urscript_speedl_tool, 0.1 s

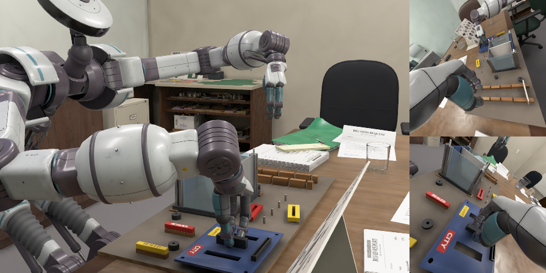R 54 425 936, 0 100 0, 45 0 89, 10, tips 21 42 153, 34 73 155, 9 73 154. L 222 252 1518, 0 100 0, -2 0 100, 18, tips 21 -39 154, 34 -78 154, 9 -77 154. Base. Camera 1223, 0 21 98, 100 1 0

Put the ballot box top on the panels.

speedl(in_tool([0.000, -0.001, -0.036, 0.00, 0.00, 0.00]), a=5) # right
rq_move(255) # right
set_thumb([0.000, 0.000, 0.000]) # right
set_index([0.000, 0.000, 0.000]) # right
set_middle([0.000, 0.000, 0.000]) # right
speedl(in_tool([0.000, 0.000, 0.000, 0.00, 0.00, 0.00]), a=5) # left
rq_move(215) # left
set_thumb([0.000, 0.000, 0.000]) # left
set_index([0.000, 0.000, 0.000]) # left
set_middle([0.000, 0.000, 0.000]) # left
set_base([0.000, 0.000, 0.00])
